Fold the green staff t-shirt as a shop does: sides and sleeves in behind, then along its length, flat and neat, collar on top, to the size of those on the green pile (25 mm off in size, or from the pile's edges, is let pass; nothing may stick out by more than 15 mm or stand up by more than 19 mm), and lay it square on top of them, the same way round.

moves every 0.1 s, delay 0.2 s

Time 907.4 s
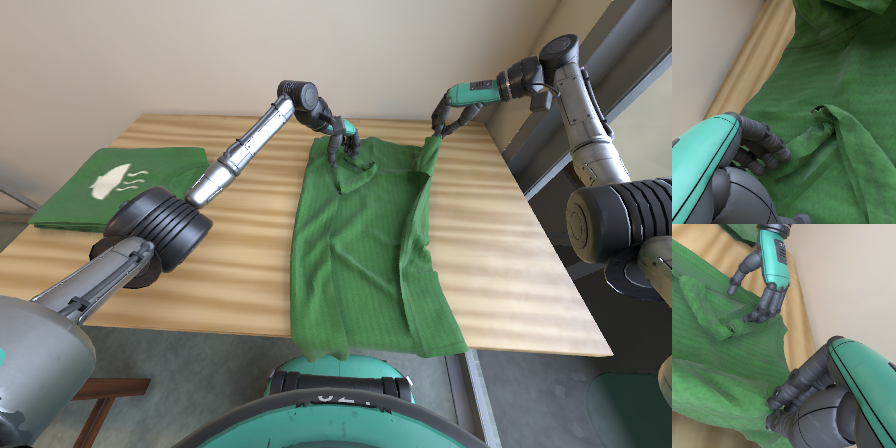C555 R565583380479597514408476531000t515538625i522551626m504549626r488547622l472549610e585554289 L506603376502600498422500438053t515487624i521419626m504419625r487418622l472416609e439566295 E503546

L505504495500503500500
L505504495500502500500
L505503494
L505502493
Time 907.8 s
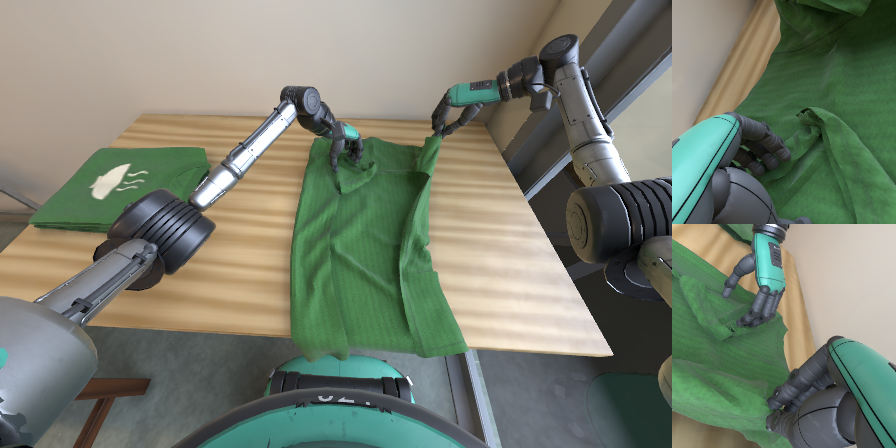C555 R565583380479597514408476531000t515538625i522551626m504549626r488547622l472549610e585554289 L508605375502600498419500441054t515488624i521419626m504419625r487418622l472416609e440567294 E503546

L505502492
L506502492
L506501491
L507500491
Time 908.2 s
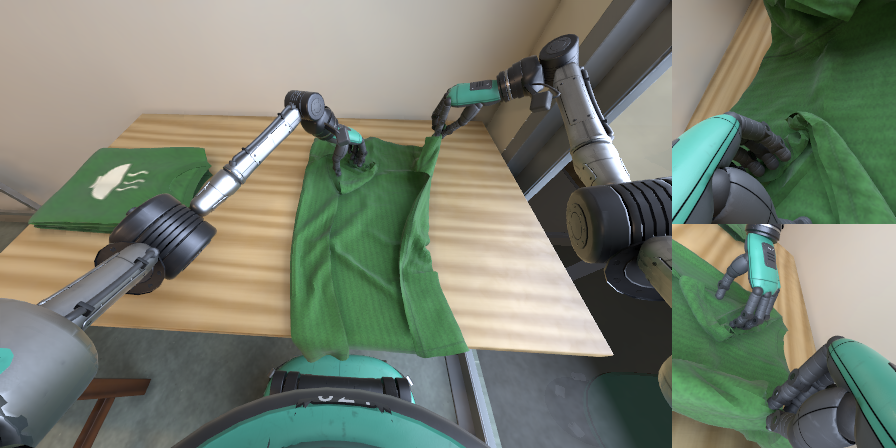C555 R565583380479597514408476531000t515538625i522551626m504549626r488547622l472549610e585554289 L510606372502600498419500441054t515488624i521419626m504419625r487418622l472416609e439569293 E503546

L506500491
L507500491
L506500490
L507499490
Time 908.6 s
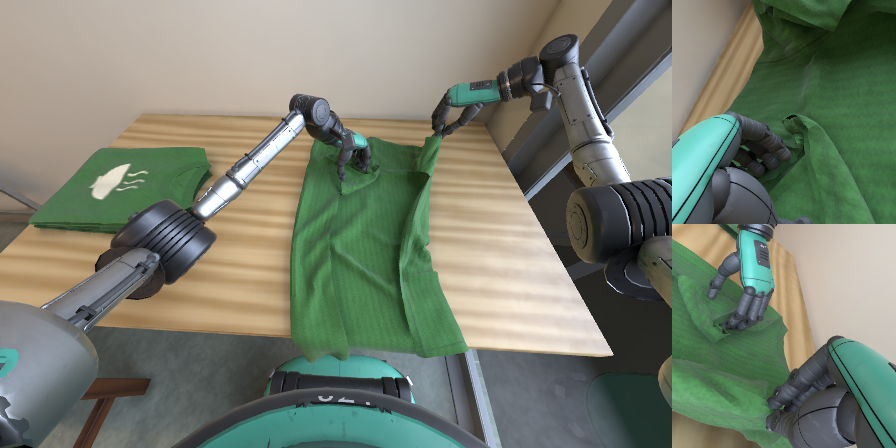C555 R565583380479597514408476531000t515538625i522551626m504549626r488547622l472549610e585554289 L513606368502600498419500441054t515488624i521419626m504419625r487418622l472416609e439571292 E503546

L507499490
L507500490
L507500490
L506500491
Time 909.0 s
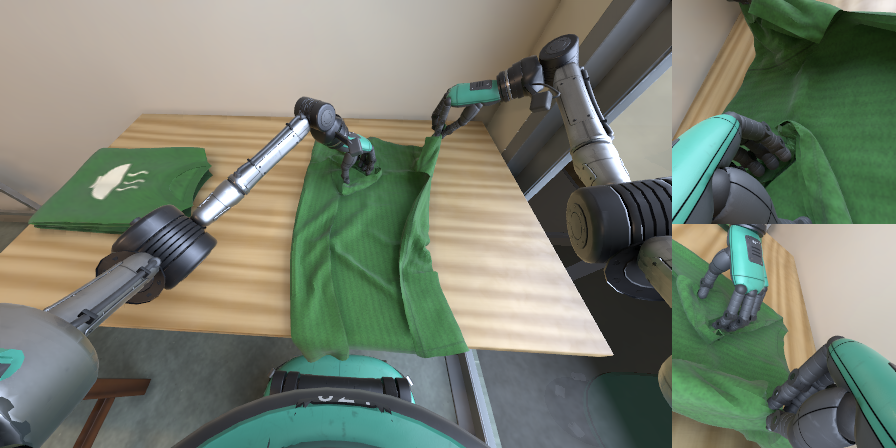C555 R565583380479597514408476531000t515538625i522551626m504549626r488547622l472549610e585554289 L516606364502600498419500441054t515488624i521419626m504419625r487418622l472416609e439572291 E503546

L506500491
L506500491
L506500492
L506500492
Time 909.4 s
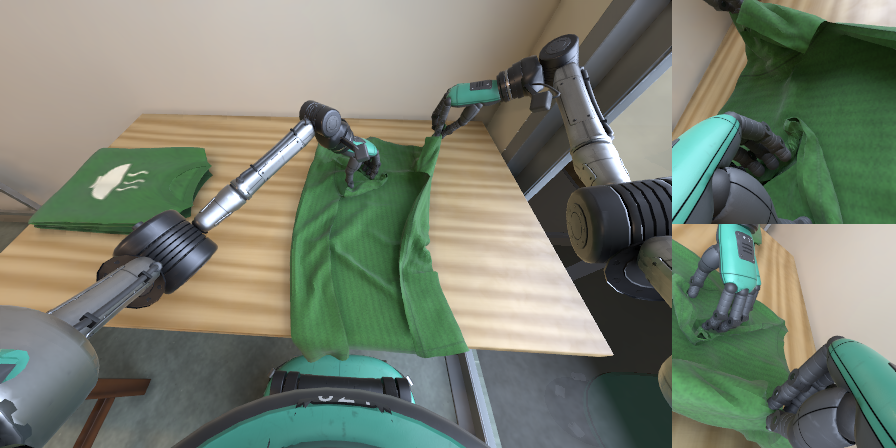C555 R565583380479597514408476531000t515538625i522551626m504549626r488547622l472549610e585554289 L518606360502600498419500441054t515488624i521419626m504418625r487418622l472416609e439574290 E503546

L506500492
L505499493
L505500493
L504500493
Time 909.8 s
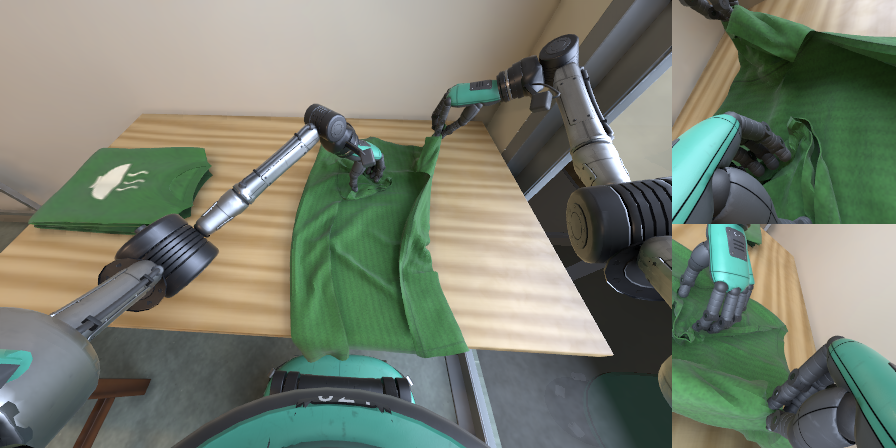C555 R565583380479597514408476531000t515538625i522551626m504549626r488547622l472549610e585554289 L520606357502600498419500441054t515488624i521419626m504418625r487418622l472416609e439575289 E503546

L504500494
L504500495
L503500495
L502500497
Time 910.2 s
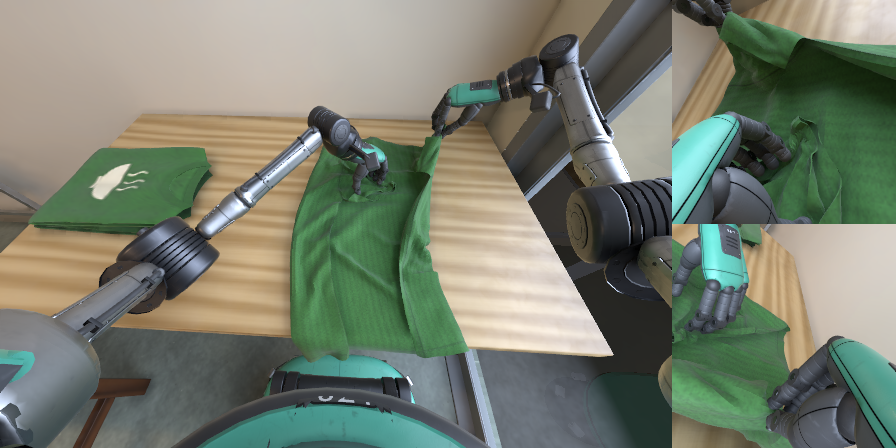C555 R565583380479597514408476531000t515538625i522551626m504549626r488547622l472549610e585554289 L522606355502600498419500441054t515488624i521419626m504418625r487418622l472416609e439576289 E503546

hold
hold
hold
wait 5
L500498500t500497500i500502500m500502500r500502500l500502500
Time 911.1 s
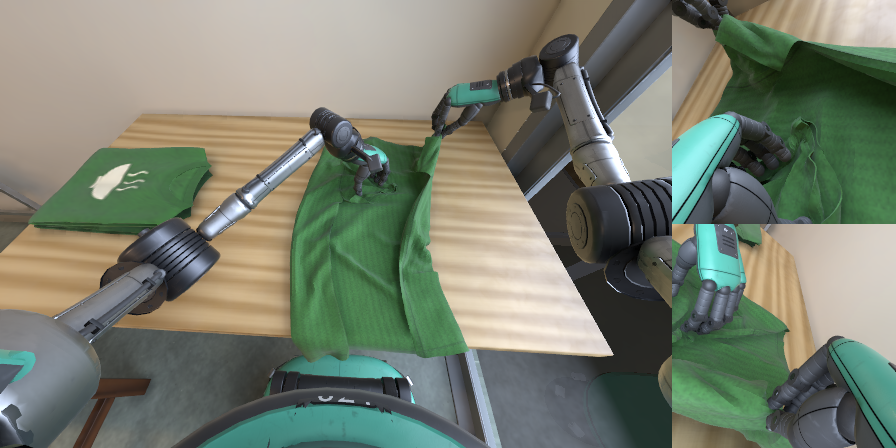C555 R565583380479597514408476531000t515538625i522551626m504549626r488547622l472549610e585554289 L523606354502600498419500441054t515488624i521419626m504418625r487418622l472416609e439576288 E503546

L499496500t500495500i500505500m500505500r500505500l500505500
L499494501t500495500r500505500e497495503
L498493501500499500500t500495500i500505500m500505500r500505500l500505500
L499492501500498500500t500496500i500505500m500505500r500505500l500505500
L499492501500497500500t500496500
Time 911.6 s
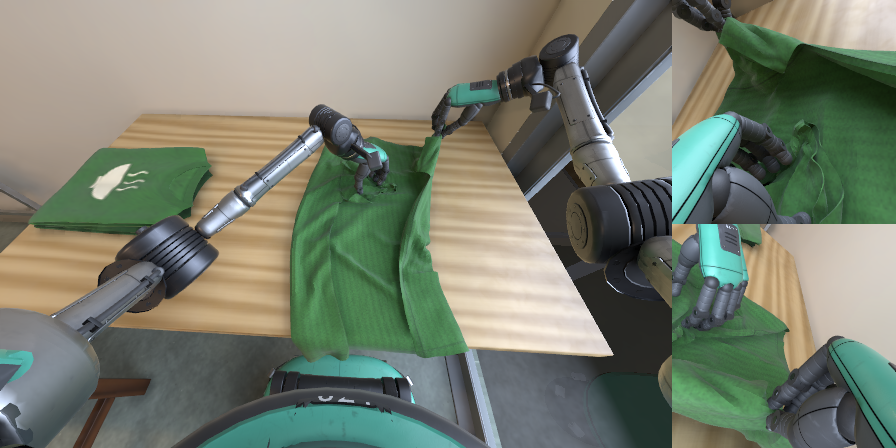C555 R565583380479597514408476531000t515538625i522551626m504549626r488547622l472549610e585554289 L522604355502600498419500441044t515483624i521424626m504424625r487423622l472422609e438575289 E503546

L499492501500497500500t500493499i500504499r500506500l500506500
L499492501500496500500t502478494i500512497m500506498r500506500l500505500
L500492501500496500500t500498500i500502500m500501500r500501500l500501500
L502492501500495500500t499506501i500497501r500497500l500497500
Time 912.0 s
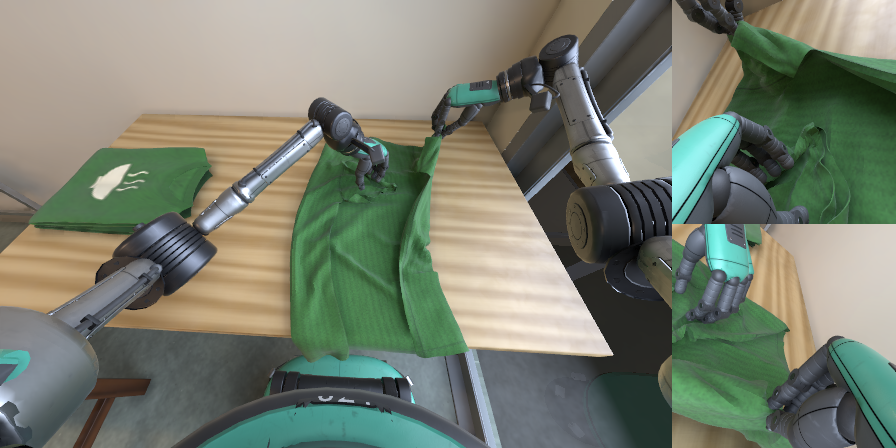C555 R565583380479597514408476531000t515538625i522551626m504549626r488547622l472549610e585554289 L522601355502600498422500438028t516473623i521431624m504428625r487430622l472428609e438574290 E503546

L506492501500493500500
L509492500500491500500
L513493499500490500500
L515494499500489500500
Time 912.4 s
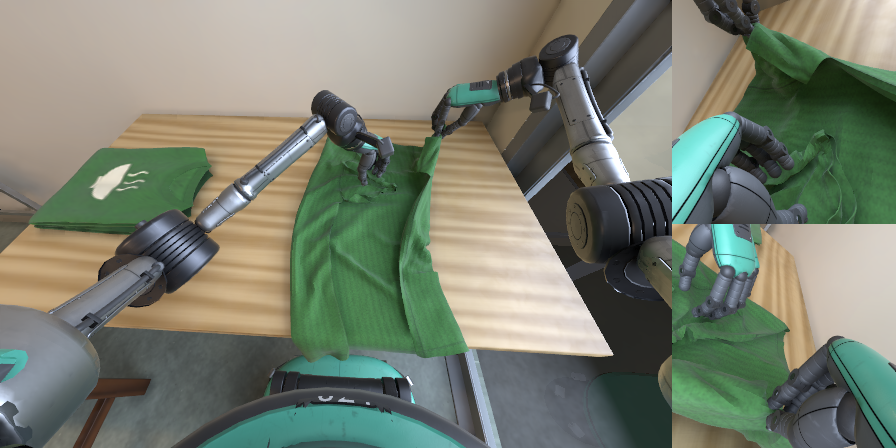C555 R565583380479597514408476531000t515538625i522551626m504549626r488547622l472549610e585554289 L524598356503600498428500430035t515478624i521428625m504428625r487427622l472426609e440573291 E503546

L515495500500489500500
L514495500500489500500
L513497499500490500500
L511499499500490500500
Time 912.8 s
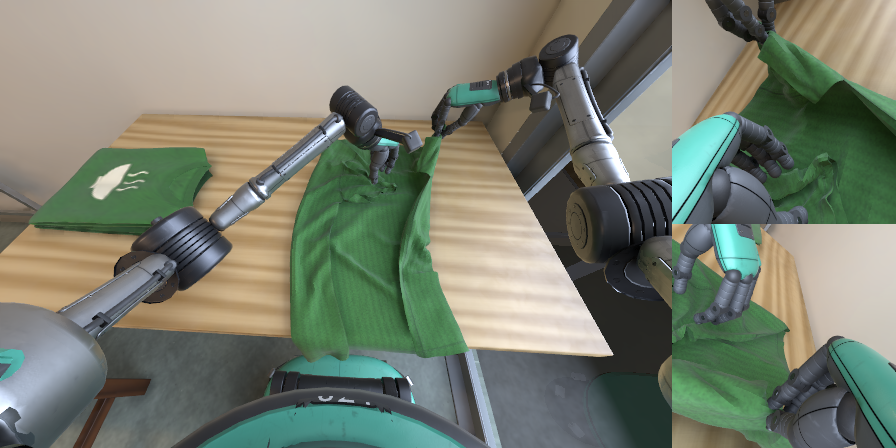C555 R565583380479597514408476531000t515538625i522551626m504549626r488547622l472549610e585554289 L530596355503600498440500420035t515478624i521428625m504428625r487427622l472426609e446572291 E503546

L509502499500491500500
L508504499501492500500
L508505499501493500500
L507506499500493501500
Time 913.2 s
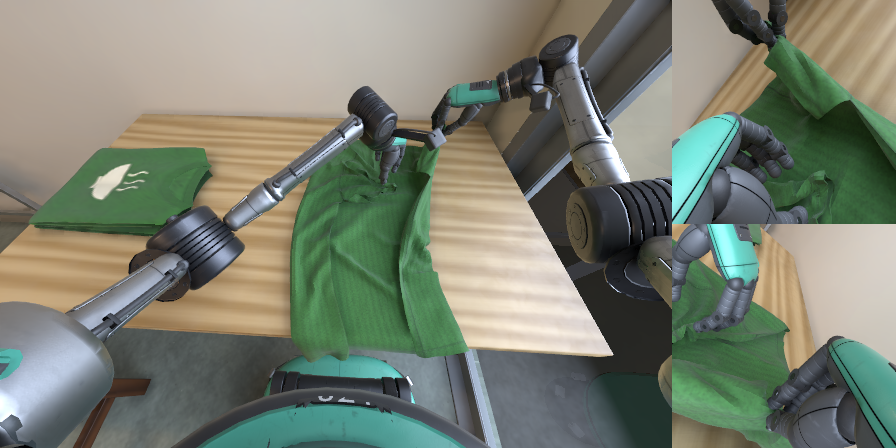C555 R565583380479597514408476531000t515538625i522551626m504549626r488547622l472549610e585554289 L534596355503600498451500413035t515478624i521428625m504428625r487427622l472426609e451572291 E503546

L506506500500494500500
L505507500500495500500
L504507499500495500500
L504505499500496500500
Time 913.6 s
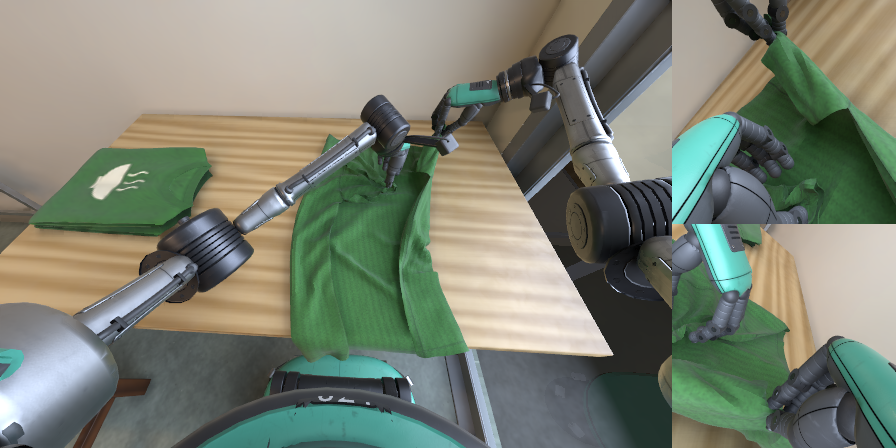C555 R565583380479597514408476531000t515538625i522551626m504549626r488547622l472549610e585554289 L536599355503600499458500409035t515478624i521428625m504428625r487427622l472426609e454573290 E503546

hold
hold
L500500500
hold
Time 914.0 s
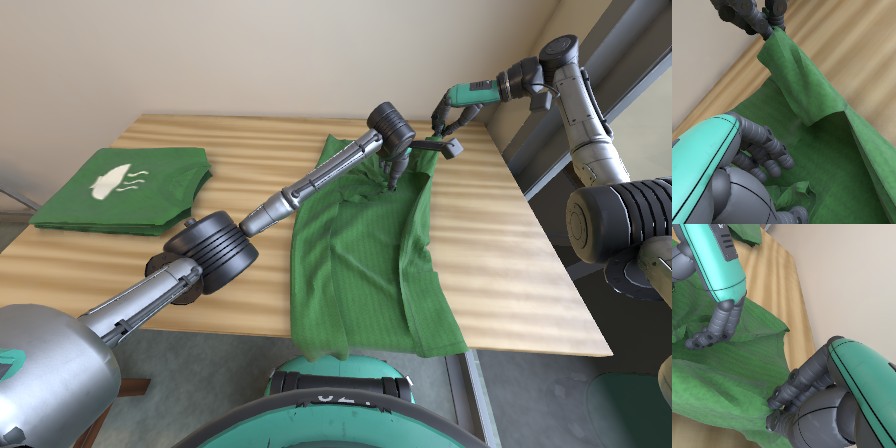C555 R565583380479597514408476531000t515538625i522551626m504549626r488547622l472549610e585554289 L538601355503600499462500408035t515478624i521428625m504428625r487427622l472426609e455573290 E503546

hold
L500502499
L500504499
L500506499
L500507499
L500508498
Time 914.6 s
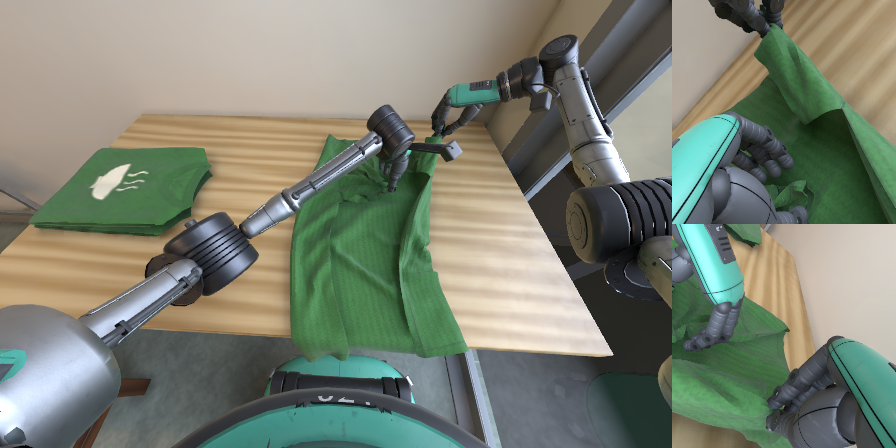C555 R565583380479597514408476531000t515538625i522551626m504549626r488547622l472549610e585554289 L538602355503600499462500408035t515478624i521428625m504428625r487427622l472426609e455574289 E503546

L500508498
L500507498
L500505499
L500503499
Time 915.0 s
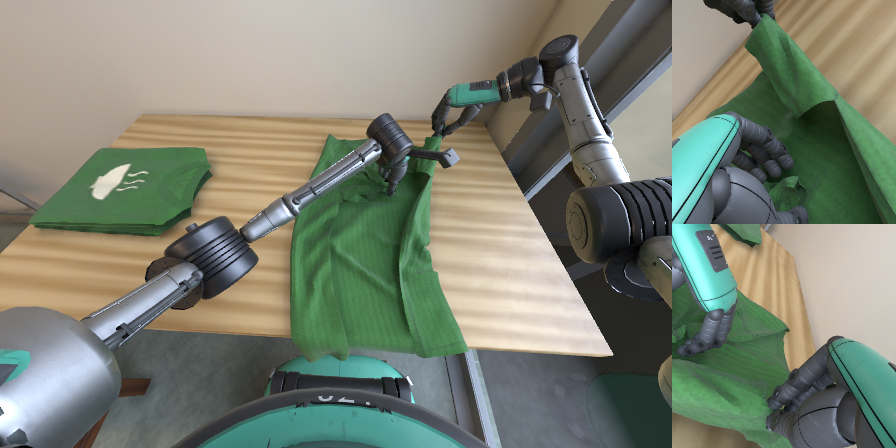C555 R565583380479597514408476531000t515538625i522551626m504549626r488547622l472549610e585554289 L538605354504600499462500408035t515478624i521428625m504428625r487427622l472426609e455575288 E503546

hold
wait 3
Lt500495500i500505500m500505500r500505500l500505500
hold
Li500505500m500505500r500505500l500505500
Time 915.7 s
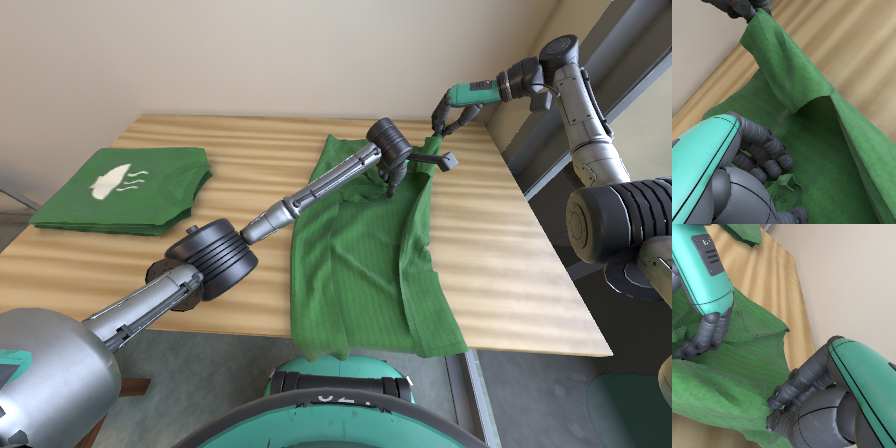C555 R565583380479597514408476531000t515538625i522551626m504549626r488547622l472549610e585554289 L538606354504600499462500408035t514478624i521428625m504428625r487427622l472426609e455576288 E503546

Lt500496500i500505500m500505500r500505500l500505500
Li500505500m500505500r500505500l500505500
Lt500496500i500505500m500505500r500505500l500505500
Lt500496500i500505500m500505500r500506500l500505500
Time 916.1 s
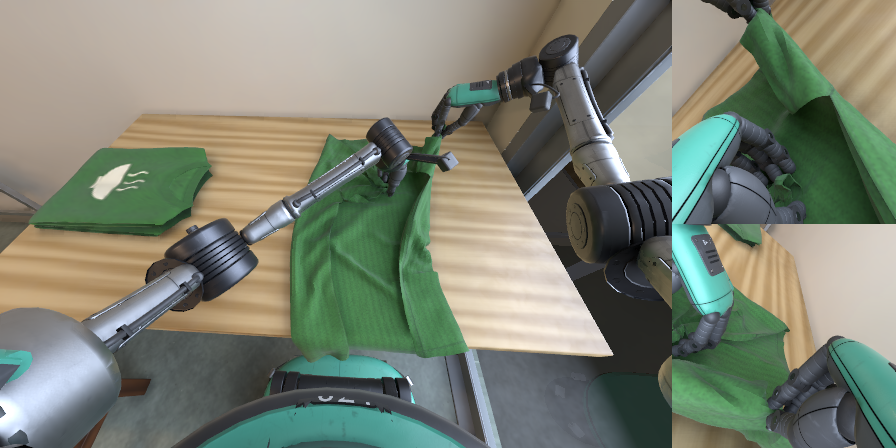C555 R565583380479597514408476531000t515538625i522551626m504549626r488547622l472549610e585554289 L538606354504600499462500408023t515473624i521435625m504435625r487434622l472433609e455576288 E503546

Lt500496500i500505500m500505500r500506500l500506500
Lt500496500i500506500m500505500r500506500l500506500
Lt500496500i500506500m500505500r500506500l500506500
Lt500496500i500506500m500505500r500506500l501506500
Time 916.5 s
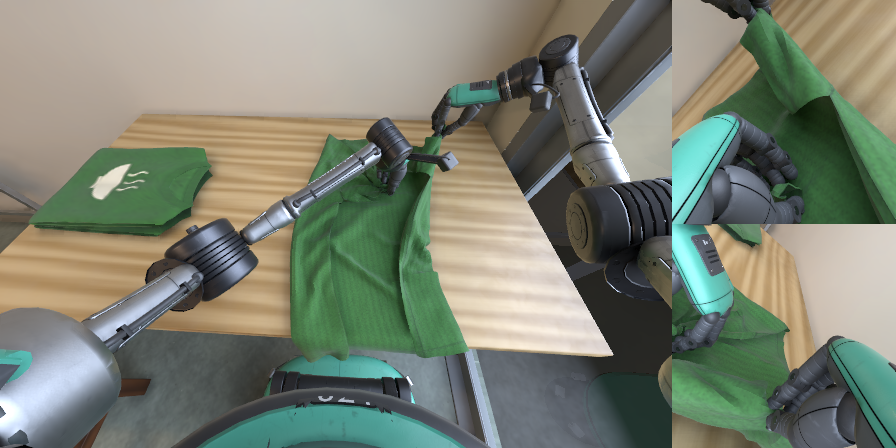C555 R565583380479597514408476531000t515538625i522551626m504549626r488547622l472549610e585554289 L538606354504600499462500408012t515468624i521441626m504441625r487441622l472439609e455576288 E503546

Lt500496500i500506500m500505500r500506500l501506500
Lt500496500i500506499m500505500r500506500l500506500
Lt500495500i500506498m500505499r500506500l500505500
Lt500495500m500506500
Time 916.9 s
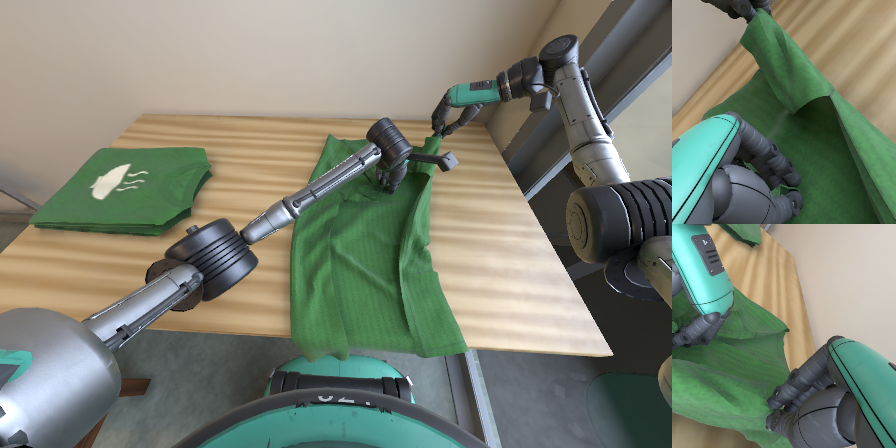C555 R565583380479597514408476531000t515538625i522551626m504549626r488547622l472549610e585554289 L538606354504600499462500408001t515464624i521448626m504447626r487448622l473447609e455576288 E503546

Lt500494500
Lt500496499i500501500m500501499
Lt501491497i499504499m500503498
Lt501486495i499507497m500504497
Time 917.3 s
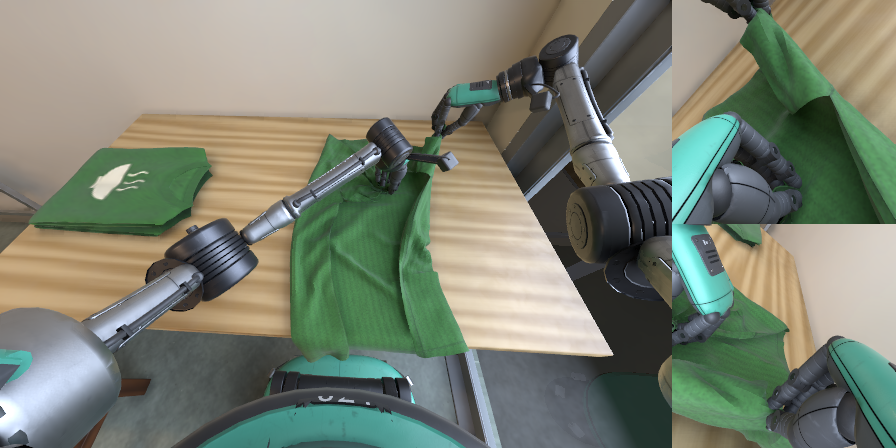C555 R565583380479597514408476531000t515538625i522551626m504549626r488547622l472549610e585554289 L538606354504600499462500408000t515463626i521450625m504451627r487453622l472451609e455576288 E503546

Lt502484495i499508497m500505498
Li499508497
hold
hold
hold
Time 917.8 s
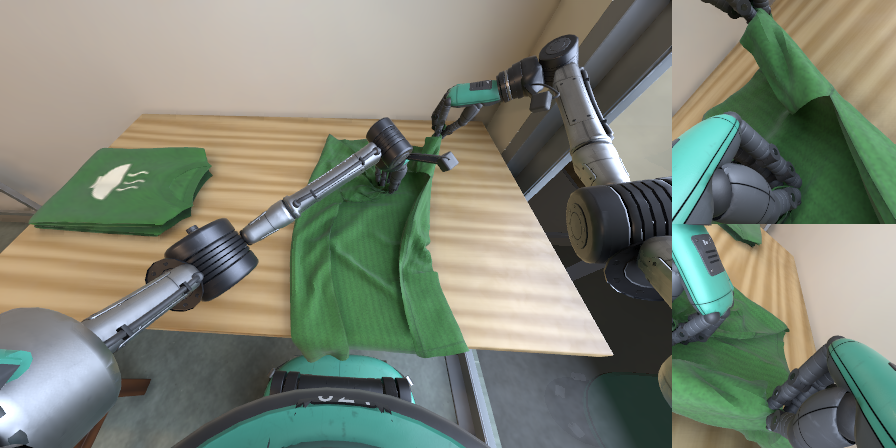C555 R565583380479597514408476531000t515538625i522551626m504549626r488547622l472549610e585554289 L538606354504600499462500408000t515461625i521450626m503451626r487453622l472451609e455576288 E503546

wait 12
L498495501
L496491503
L494486505
L493484505
L492483505
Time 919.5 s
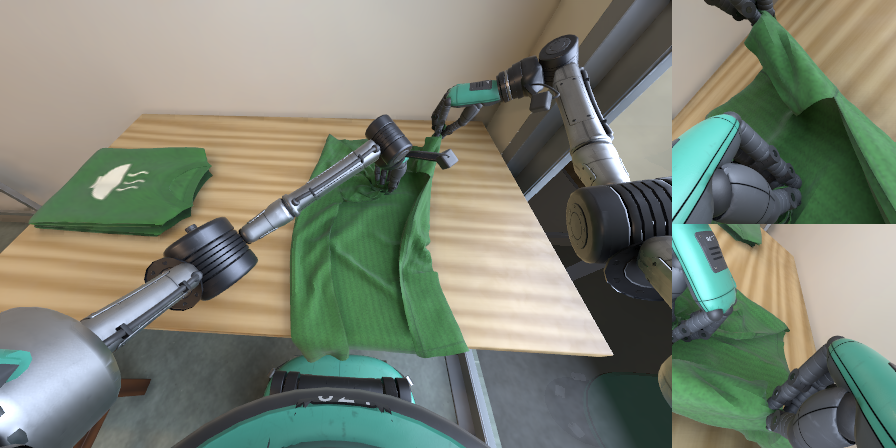C555 R565583380479597514408476531000t515538625i522551626m504549626r488547622l472549610e585554289 L537604355503600499462500408000t515461625i521450626m503451626r487453622l472451609e454575289 E503546

L491483506
L489482507
L488481508
L487482508500501500500
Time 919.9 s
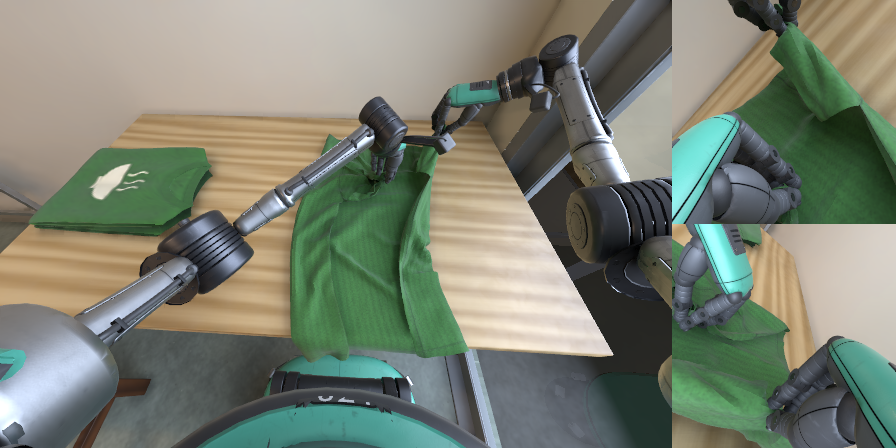C555 R565583380479597514408476531000t515538625i522551626m504549626r488547622l472549610e585554289 L533597357504600499462500408000t515461625i521450626m503451626r487453622l472451609e452572291 E503546

L486482508
L486483508500502500500e490491507
L485483508500502500500
L484485508500503500500
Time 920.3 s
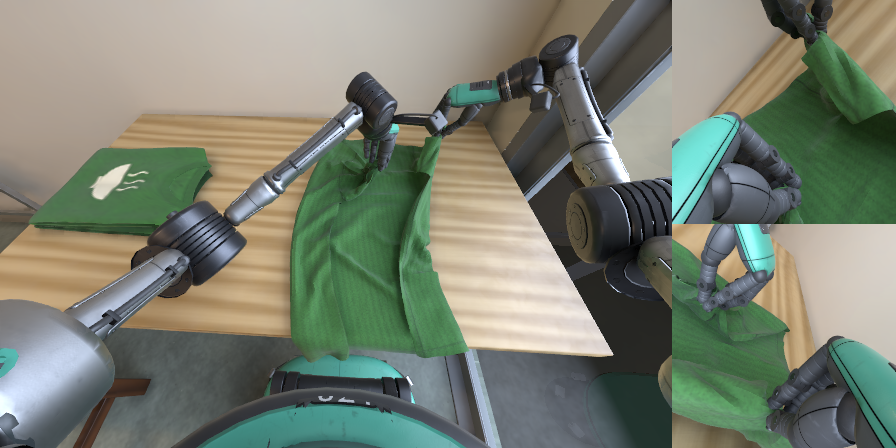C555 R565583380479597514408476531000t515538625i522551626m504549626r488547622l472549610e585554289 L528590361504600499461500408000t515461625i521450626m503451626r487453622l472451609e449569293 E503546

L485486508500503500500
L485488508500503500500
L486489507500503500500
L488491506
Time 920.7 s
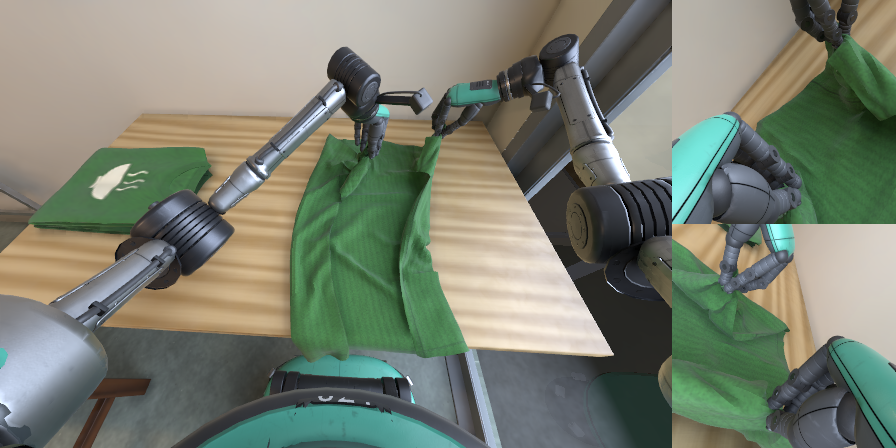C555 R565583380479597514408476531000t515538625i522551626m504549626r488547622l472549610e585554289 L522584364503600499457500410000t515461625i521450626m503451626r487453622l472451609e446567295 E503546

L490493504500502500500
L495496502
L498498501
hold
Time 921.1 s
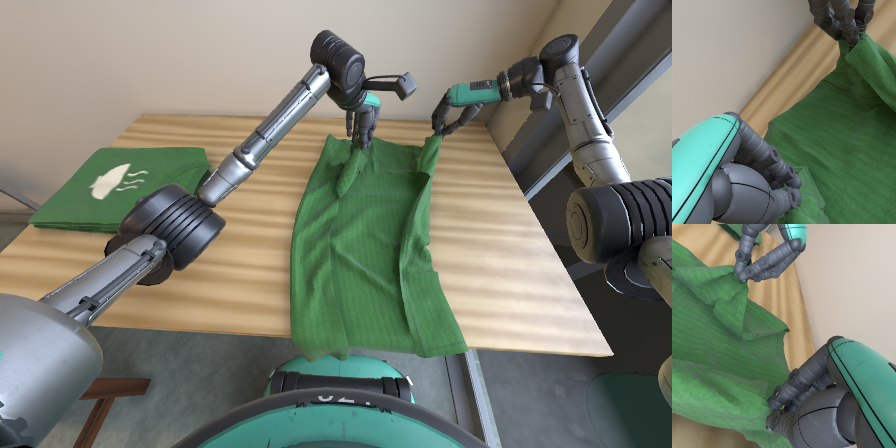C555 R565583380479597514408476531000t515538625i522551626m504549626r488547622l472549610e585554289 L517581366503600499454500411000t515461625i521450626m503451626r487453622l472451609e443565295 E503546

hold
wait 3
L495495501
L490490503501499500500
L486486504502498500500
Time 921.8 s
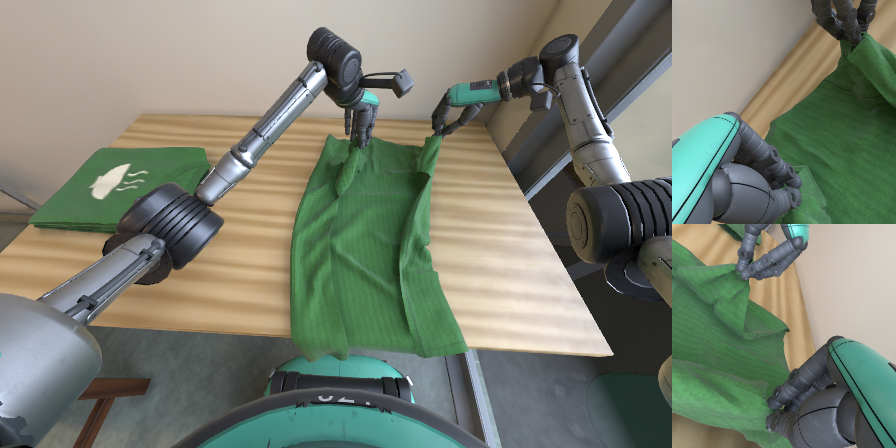C555 R565583380479597514408476531000t515538625i522551626m504549626r488547622l472549610e585554289 L516580367503600499454500411000t515461625i521450626m503451626r487453622l472451609e443565296 E503546

L484485504503498500500
L482483505503498500500
L480482506503498501500
L479483506502498501500
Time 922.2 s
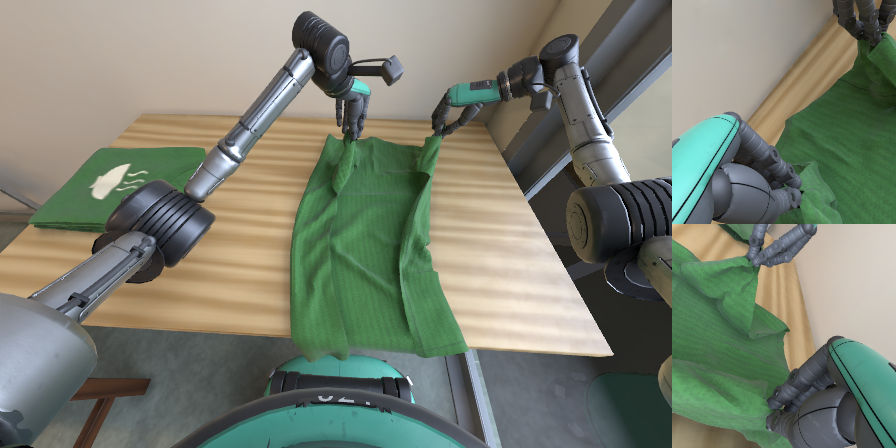C555 R565583380479597514408476531000t515538625i522551626m504549626r488547622l472549610e585554289 L510574369503600502456504410000t515461625i521450626m503451626r487453622l472451609e439564296 E503546

L477484506502498501500
L475486505503497501500
L473488505503497502500
L472491505502497503500
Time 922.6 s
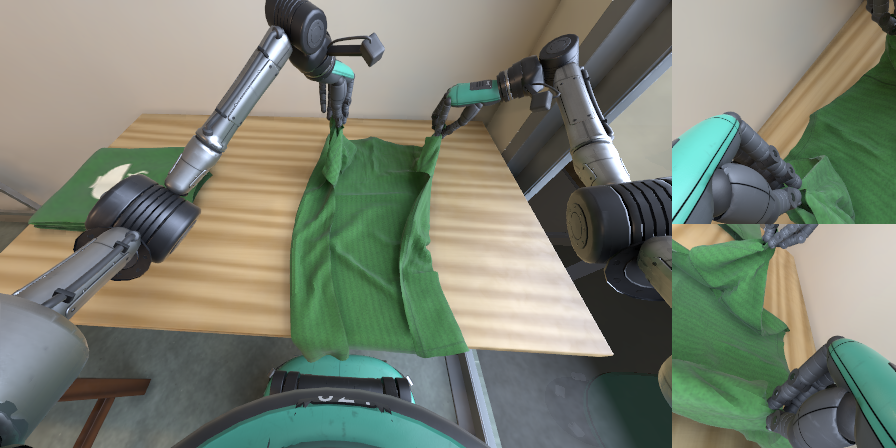C555 R565583380479597514408476531000t515538625i522551626m504549626r488547622l472549610e585554289 L501568371502600506459506409000t515461625i521450626m503451626r487453622l472451609e434562296 E503546

L471494505501496503500
L470497505501495504500
L469498505501495504500
L468498505502495504500
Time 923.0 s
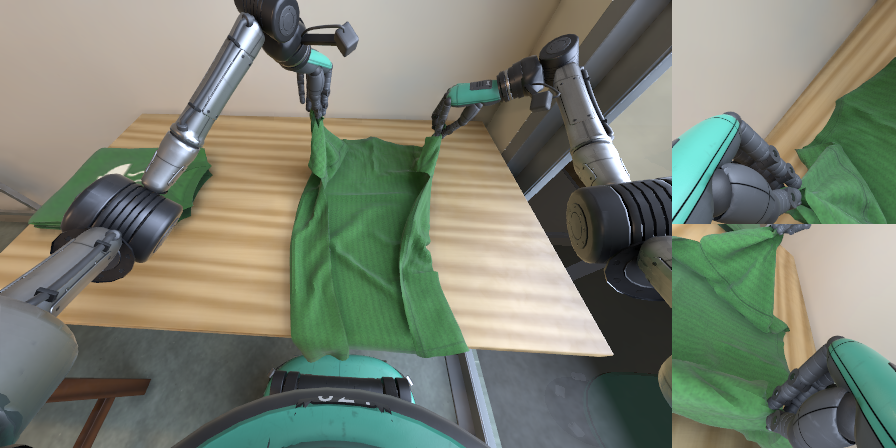C555 R565583380479597514408476531000t515538625i522551626m504549626r488547622l472549610e585554289 L489565374497600508464507407000t515461625i521450626m503451626r487453622l472451609e428561295 E503546

L467499504502495505500
L467500503502494505500
L468499503501494505500
L470499502501495505500e484495495
